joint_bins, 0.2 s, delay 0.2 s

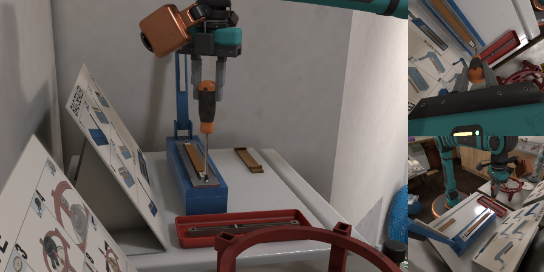R joints 17 6 78 0 95 -72, 686 -194 250, 0 0 -100, -81 58 0, 31. Camera 975 570 429, -33 -89 -31, -94 34 2

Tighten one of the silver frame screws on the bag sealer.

128 128 128 128 128 212 50
